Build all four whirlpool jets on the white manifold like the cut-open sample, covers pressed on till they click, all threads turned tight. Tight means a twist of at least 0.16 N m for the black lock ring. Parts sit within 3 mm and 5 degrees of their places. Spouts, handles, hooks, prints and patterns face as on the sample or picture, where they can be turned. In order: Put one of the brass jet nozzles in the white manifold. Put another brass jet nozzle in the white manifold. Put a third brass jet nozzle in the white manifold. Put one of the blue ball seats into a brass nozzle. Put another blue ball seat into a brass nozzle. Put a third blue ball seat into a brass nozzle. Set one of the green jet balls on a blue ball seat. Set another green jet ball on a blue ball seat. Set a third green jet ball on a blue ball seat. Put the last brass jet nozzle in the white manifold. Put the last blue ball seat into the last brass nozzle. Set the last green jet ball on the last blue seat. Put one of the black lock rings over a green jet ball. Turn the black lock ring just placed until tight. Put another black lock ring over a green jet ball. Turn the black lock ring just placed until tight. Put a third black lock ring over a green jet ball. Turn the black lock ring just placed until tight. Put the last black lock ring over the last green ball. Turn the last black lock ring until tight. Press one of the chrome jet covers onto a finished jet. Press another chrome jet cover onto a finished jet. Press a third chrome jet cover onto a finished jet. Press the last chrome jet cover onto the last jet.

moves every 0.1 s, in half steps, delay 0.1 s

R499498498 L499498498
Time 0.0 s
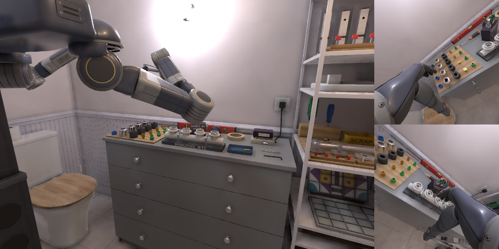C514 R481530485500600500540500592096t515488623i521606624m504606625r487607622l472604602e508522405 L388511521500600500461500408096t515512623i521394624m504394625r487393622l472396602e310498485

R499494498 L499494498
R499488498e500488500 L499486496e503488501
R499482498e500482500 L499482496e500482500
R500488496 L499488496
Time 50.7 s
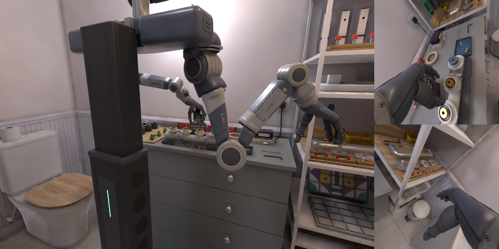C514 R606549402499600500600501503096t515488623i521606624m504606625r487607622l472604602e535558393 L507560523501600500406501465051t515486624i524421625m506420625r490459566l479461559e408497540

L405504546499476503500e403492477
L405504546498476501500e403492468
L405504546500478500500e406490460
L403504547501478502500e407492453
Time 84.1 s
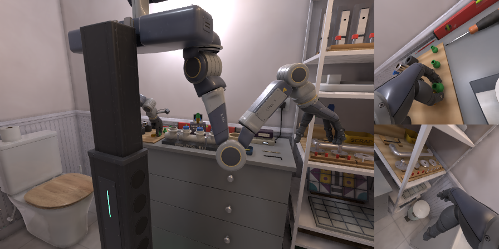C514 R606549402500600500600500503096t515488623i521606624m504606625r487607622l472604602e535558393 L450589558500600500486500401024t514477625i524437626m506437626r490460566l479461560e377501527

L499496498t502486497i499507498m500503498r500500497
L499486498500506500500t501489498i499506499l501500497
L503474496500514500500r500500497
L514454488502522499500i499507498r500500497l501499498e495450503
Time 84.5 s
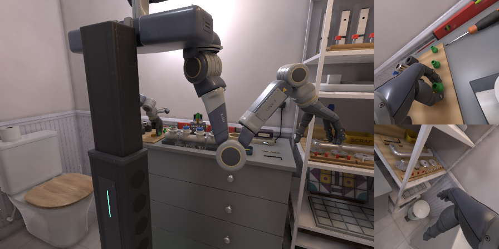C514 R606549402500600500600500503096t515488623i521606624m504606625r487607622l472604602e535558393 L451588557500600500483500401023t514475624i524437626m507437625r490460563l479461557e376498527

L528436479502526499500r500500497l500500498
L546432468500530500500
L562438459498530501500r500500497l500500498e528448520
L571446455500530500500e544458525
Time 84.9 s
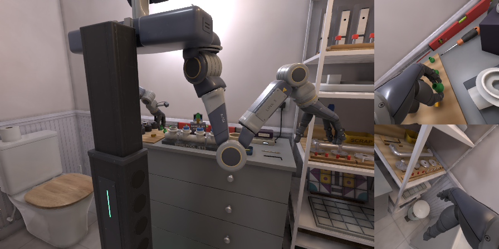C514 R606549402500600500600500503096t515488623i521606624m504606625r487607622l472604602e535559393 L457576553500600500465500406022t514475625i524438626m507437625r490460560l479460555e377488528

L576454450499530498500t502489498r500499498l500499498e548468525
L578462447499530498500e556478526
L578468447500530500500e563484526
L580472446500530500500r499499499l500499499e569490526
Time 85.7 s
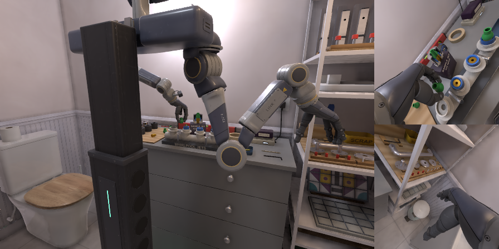C514 R606549402500600500600500503096t515488623i521606624m504606625r487607622l472604602e535559393 L492560531499600500427500432022t514475625i524438626m507437625r490459557l478459552e405478539

L582492445499530498500e580504507
L575498449499530498500e575506502
L565504456502528499500e565508500
L541510470502524499500e540510500
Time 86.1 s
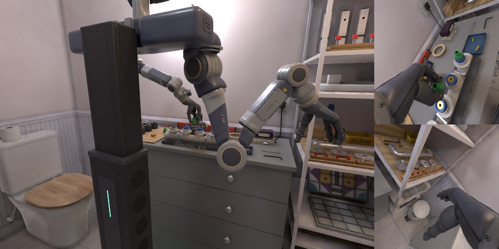C514 R606549402500600500600500503096t515488623i521606624m504606625r487607622l472604602e535558393 L513559518500600500411500454022t514475625i524438626m507437625r490457556l478459552e426479540

L520512483499520498500e520510499
L506508495t503488497l500500499
Lr500500499
hold
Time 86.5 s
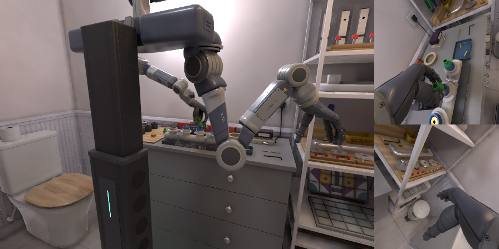C514 R606549402499600500600501503096t515488623i521606624m504606625r487607622l472604602e535558393 L518561515500600500407500464022t515474625i524437626m507437625r490457556l478458551e428480540

Lt501489497i498508498
L497500499
L496506500
L496514502
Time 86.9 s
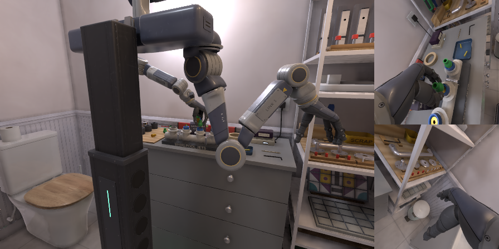C514 R606549402499600500600501503096t515488623i521606624m504606625r487607622l472604602e535558393 L518562515500600500407500464022t515474624i524437626m507437625r490457556l478459551e428481541

L496512502
L496508502
hold
L497504499
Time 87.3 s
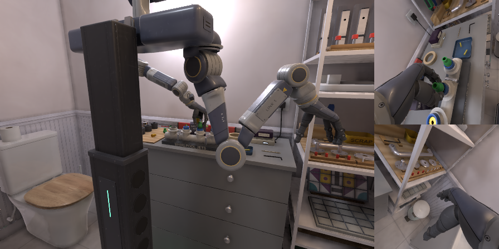C514 R606549402499600500600501503096t515488623i521606624m504606625r487607622l472604602e535558393 L517564516500600500407500464022t515474624i524437626m507437625r490457556l478459551e428483541

hold
hold
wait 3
L495498498
hold
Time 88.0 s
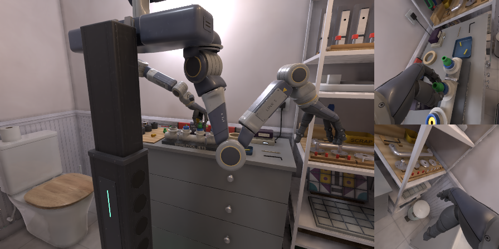C514 R606549402499600500600501503096t515488623i521606624m504606625r487607622l472604602e535558393 L517565516500600500407500464022t515474624i524437626m507437625r490457556l478459551e428483541

hold
hold
L497500499t501494499i500504499m500501500
L497502499t499500500i500501500m500501500
Lt500502500i500498500m500499500
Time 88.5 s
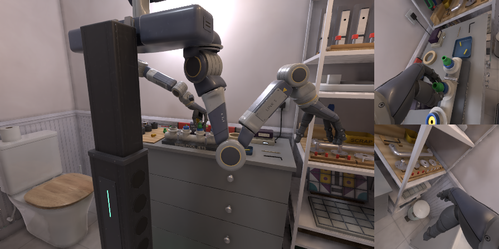C514 R606549402499600500600501503096t515488623i521606624m504606625r487607622l472604602e535558393 L517565516500600500407500464024t515475624i524437626m507436625r490457556l478459551e428484541

Lt500502500i499497500m500497500
Lt500503500i499496500m500495500
L497498499t500507500i500489499m500490500r500501502l500501501
L497486499t500509500i500487499m500485500r500503503l501503503
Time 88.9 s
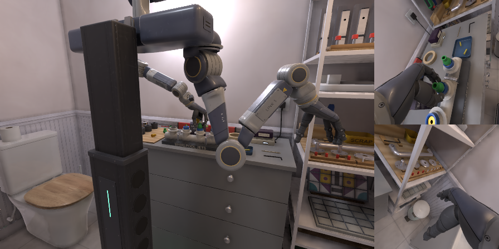C514 R606549402499600500600501503096t515488623i521606624m504606625r487607622l472604602e535558393 L517565516500600500407500464033t514480624i523431626m507431625r490457556l478459551e428484541

L496470502t501505500i500490499m500490500r500502506l501502505
L486454512500496500500i500496500m500496500r500501504e484460495
L471444526500492500500e462446492
L452452547500488500500r500500502l500500502e439454491
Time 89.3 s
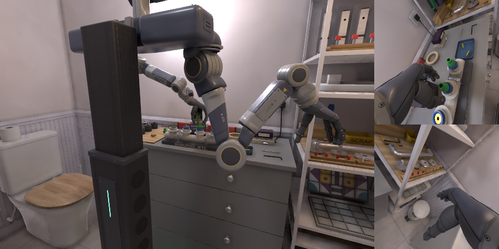C514 R606549402499600500600501503096t515488623i521606624m504606625r487607622l472604602e535558393 L515558518500600500408500462048t515485624i523422625m507421625r490460561l478461556e426479540

L434470565500486500500e420468489
L425490574500486500500r500500502e415480487
L423504577500486500500r500500502l501500502
L424516576500486500500r500500502e415526487
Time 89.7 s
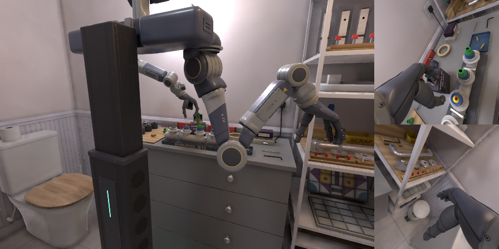C514 R606549402500600500600500503096t515488623i521606624m504606625r487607622l472604602e535559393 L499553535500600500413500451048t515485624i523422626m507422625r490460564l478461558e405471537

L424522576500486500500r500500502
L426526576500488500500l500500501
L425530574501486502500r500500501
L428534570500486500500e457510481
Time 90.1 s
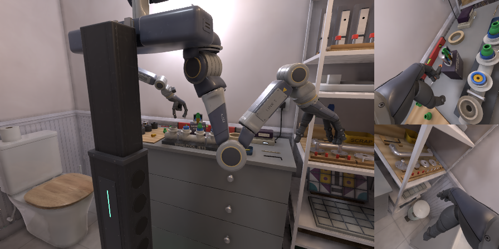C514 R606549402500600500600500503096t515488623i521606624m504606625r487607622l472604602e535558393 L483559552500600500418500442048t515485624i523422626m507422625r490460566l479461559e389476533

L429536572500486500500e464506482
L429538572500486500500e470514486
L432542568500486500500e474518489
L438544563502486499500e480522492
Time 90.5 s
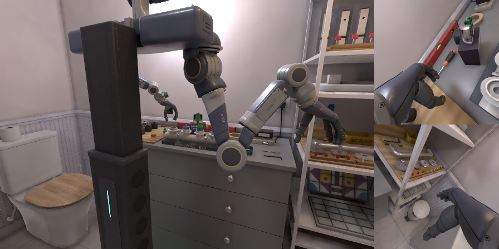C514 R606549402500600500600500503096t515488623i521606624m504606625r487607622l472604602e535559393 L467568568500600499425500434048t515485624i523422626m507422625r490460566l479461560e381479529

L447544554503486501500
L463534537501488502500
L480526517500492500500
L492512506
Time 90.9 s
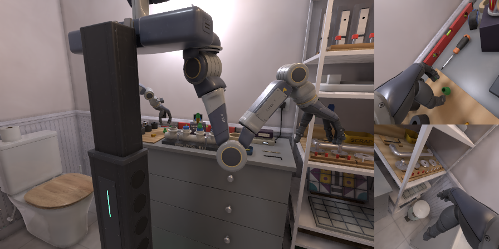C514 R606549402500600500600500503096t515488623i521606624m504606625r487607622l472604602e536559393 L459576577500600500431500428048t515485624i523422626m507422625r490460566l479461560e379484529

hold
hold
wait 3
L501498497
hold
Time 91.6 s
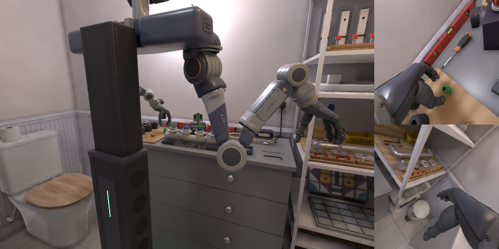C514 R606549402500600500600500503096t515488623i521606624m504606625r487607622l472604602e535559393 L459576577500600500431500428048t515485624i523422626m507422625r490460566l479461560e379485529

hold
hold
L499522498t500495500i500505500m500505500
L500542500
L502548499500498500500t500495500i500505500m500505500
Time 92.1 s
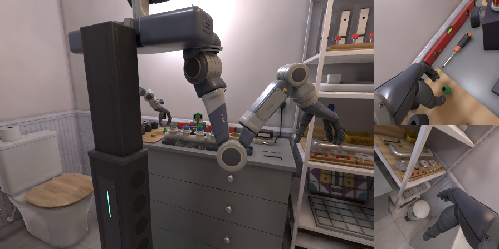C514 R606549402500600500600500503096t515488623i521606624m504606625r487607622l472604602e535559393 L459580577500600500431500428043t515482625i523424626m507424625r490460566l479461560e380489529

L499546498t500496500i500506500m500505500e506538504
L498536496t500496500i500506500m500505500e506522504
L498522496t499496500i500506500m500505500e503516501
L499510498t499495500i500506500m500505500
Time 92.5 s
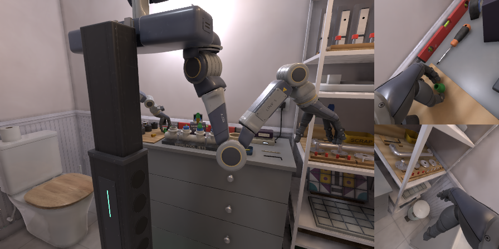C514 R606549402500600500600500503096t515488623i521606624m504606625r487607622l472604602e535559393 L459588577500600500432500427032t516478625i523431626m507430625r490460566l479461560e381494530

Lt500495500i500506500m500505500
Lt500495500i500506500m500505500
Lt501500500i500501500m500505500
Lt501496499i500503499m500501500
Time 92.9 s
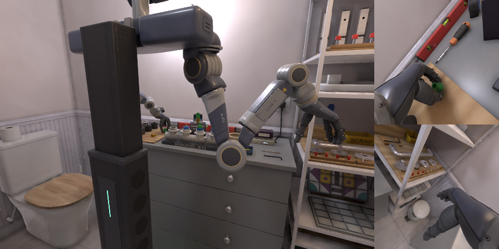C514 R606549402500600500600500503096t515488623i521606624m504606625r487607622l472604602e535559393 L459589577500600500432500427024t515475625i524436626m507436626r490460566l479461560e381496530

L499498498500502500500t501490498i499505498m499501499r500500499l500500499
L502488495500506500500t501486497i499507498m499503498r500500497l501500497
L509474487500510500500t501486497m500505498
L523460466500518500500i499508498r500500497l501499497
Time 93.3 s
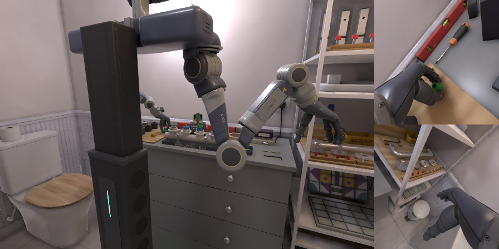C514 R606549402500600500600500503096t515488623i521606624m504606625r487607622l472604602e535559393 L459588577500600500430500428022t515474625i524436626m506436625r490460565l479461558e381494530

L535450446500524500500r500500497l501499497
L546446432500526500500e511454504
L553448424500526500500r500500497l500500498e516460505
L556450420500524500500e519468506
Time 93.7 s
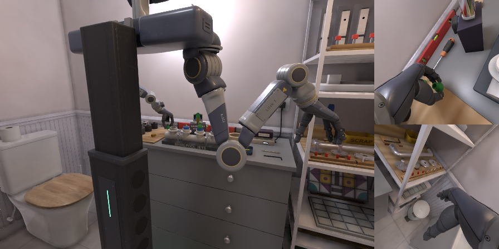C514 R606549402500600500600500503096t515488623i521606624m504606625r487607622l472604602e535559393 L468577564500600500418500443022t515473625i524437626m507437625r490460561l479460554e383483531

L555454418500524500500r500499497l500500498e522472509
L557458417500526500500
L557460417499526498500
L559464416499524498500r499499498l500499499e541484515
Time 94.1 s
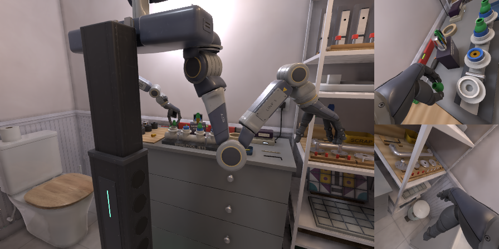C514 R606549402500600500600500503096t515488623i521606624m504606625r487607622l472604602e535558393 L481567546500600501408500460022t515473625i524437626m507437625r490459558l479460552e389478533

L557468417500524500500
L554474421500526500500
L549482428498526501500r500498499l500499499
L533496450498520501500
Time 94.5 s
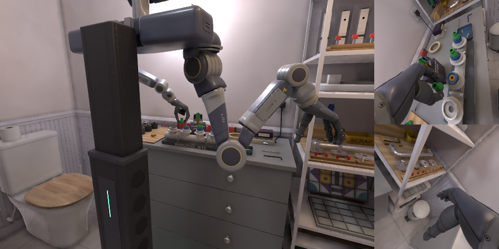C514 R606549402500600500600500503096t515488623i521606624m504606625r487607622l472604602e535558393 L494561529500600500402500478022t515473625i524437626m507437625r490458556l478459551e400476537

L517506471499516498500e528502506
L505506488
hold
L497500499
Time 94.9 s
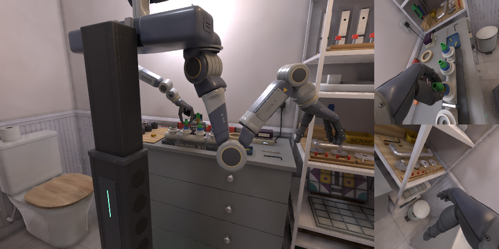C514 R606549402500600500600500503096t515488623i521606624m504606625r487607622l472604602e535558393 L498561523500600500401500488022t515473625i524437626m507437625r490457556l478458551e403476538

hold
hold
L497508499
L497514499
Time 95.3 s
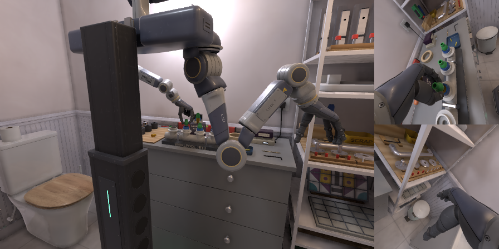C514 R606549402500600500600500503096t515488623i521606624m504606625r487607622l472604602e535558393 L498562523500600500401500488022t515473625i524437626m507437625r490457556l478458551e403477538

L497512499
L498508501
L497506499
L499504498
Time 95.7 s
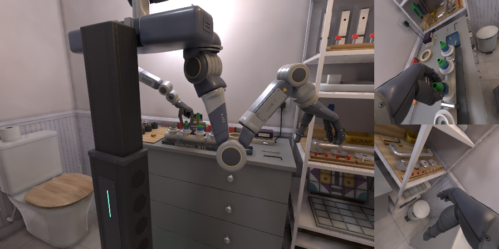C514 R606549402500600500600500503096t515488623i521606624m504606625r487607622l472604602e535558393 L498564524500600500401500488022t515473625i524437626m507437625r490457556l478458551e403479539

hold
hold
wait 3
L495500498
hold
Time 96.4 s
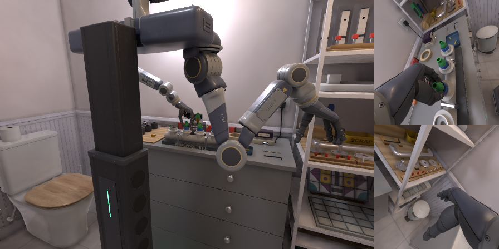C514 R606549402500600500600500503096t515488623i521606624m504606625r487607622l472604602e535558393 L498565524500600500401500488022t515473625i524437626m507437625r490457556l478458551e403479539

hold
hold
L499500498t500494499i499504499m500502499
Lt500499500i500501500m500501500
Lt500501500i500498500m500498500
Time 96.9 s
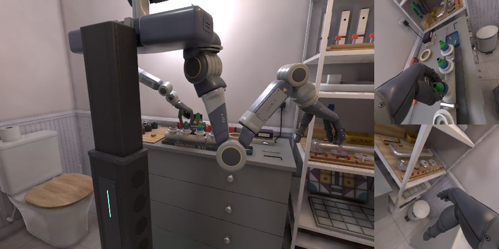C514 R606549402500600500600500503096t515488623i521606624m504606625r487607622l472604602e535558393 L497565523500600500401500488023t515474625i524436626m507436625r490457556l478458551e403479539

L497500499t500502500i500497500m500497500
Lt500503500i500496500m500496500
Lt500507499i500491499m500491500r500501502l500501501
L499496498i500491499m500489500r500504504l501502505
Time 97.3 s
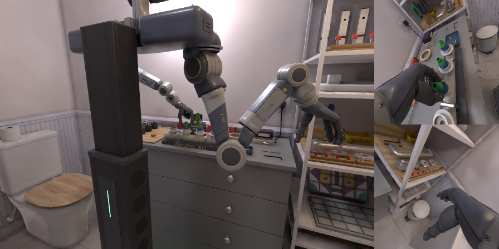C514 R606549402500600500600500503096t515488623i521606624m504606625r487607622l472604602e535558393 L497565523500600500401500488029t515477625i524432626m507433625r490457556l478458551e403479539

L499494498t500503500m500492500r500501505l500501504
L497490499i499498500m500498500r500501503l501502504
L497486499r500499504l501501504
L498482496l501500504
